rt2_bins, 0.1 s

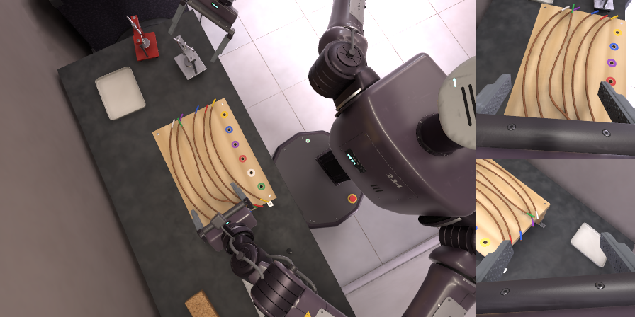R 282 -504 315, 78 15 -60, 44 -82 37, 110. L 465 -153 245, -1 -73 -68, -100 1 0, 110. Camera 427 -101 983, -10 -15 -98, -82 58 -1

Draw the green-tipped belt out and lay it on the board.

1 128 128 128 128 128 128 0 128 128 128 128 128 128 0
